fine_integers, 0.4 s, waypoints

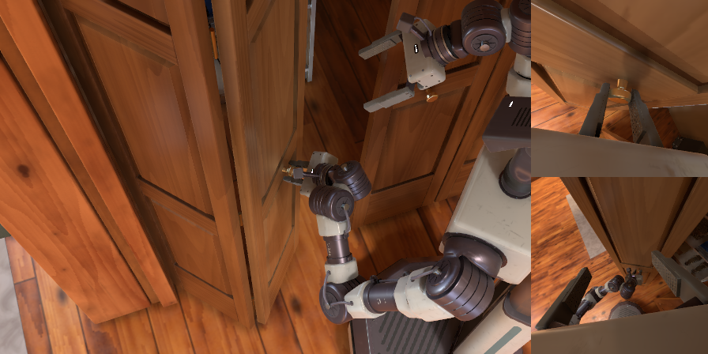R 374 -16 1437, 68 36 -64, 47 -88 1, 104. L 536 -11 906, 76 -10 -64, 10 -96 26, 31. Camera 184 725 2611, 21 -37 -90, -89 -45 -3
37398,-1576,143693,-25983,-6540,-12123,10400,53579,-1072,90562,26629,3042,12107,3115

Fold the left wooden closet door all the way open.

37405,-1475,143706,-25998,-6560,-12128,10400,58935,5639,90562,26845,5866,12750,23
